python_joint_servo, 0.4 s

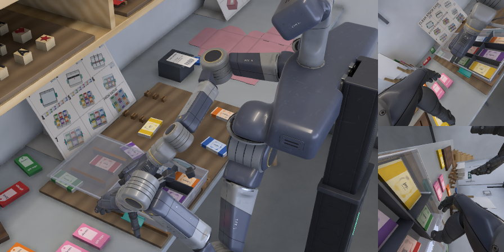R joints -12 76 -102 77 30 -44 15, 459 235 79, 63 0 -78, -1 100 -1, 56, tips 15 10 125, 24 81 125, 7 82 126, -10 43 57, -22 41 51. L joints 90 37 -40 115 65 -109 -31, 342 402 173, 0 0 -100, -94 34 0, 96, tips 15 12 123, 21 -106 124, 4 -106 125, -13 -107 122, -28 -104 102. Torso joints 592. Base. Camera -250 1098 1188, 39 -68 -62, -87 -50 0
right.servo_j([-0.206, 1.330, -1.787, 1.349, 0.528, -0.763, 0.256])
right.gripper.move(0.056)
right.move_thumb(0.015, 0.010, 0.125)
right.move_index(0.024, 0.081, 0.125)
right.move_middle(0.007, 0.082, 0.126)
right.move_ring(-0.010, 0.043, 0.057)
right.move_little(-0.022, 0.041, 0.051)
left.servo_j([1.574, 0.653, -0.704, 2.002, 1.127, -1.903, -0.536])
left.gripper.move(0.096)
left.move_thumb(0.015, 0.012, 0.123)
left.move_index(0.021, -0.106, 0.124)
left.move_middle(0.004, -0.106, 0.125)
left.move_ring(-0.013, -0.107, 0.122)
left.move_little(-0.028, -0.104, 0.102)
torso.move(0.592)
base.move(0.000, 0.000, 0.000)

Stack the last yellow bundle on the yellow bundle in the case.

right.servo_j([-0.184, 1.355, -1.763, 1.385, 0.554, -0.798, 0.258])
right.gripper.move(0.065)
right.move_thumb(0.015, 0.008, 0.125)
right.move_index(0.024, 0.089, 0.125)
right.move_middle(0.007, 0.087, 0.126)
right.move_ring(-0.010, 0.041, 0.064)
right.move_little(-0.021, 0.039, 0.058)
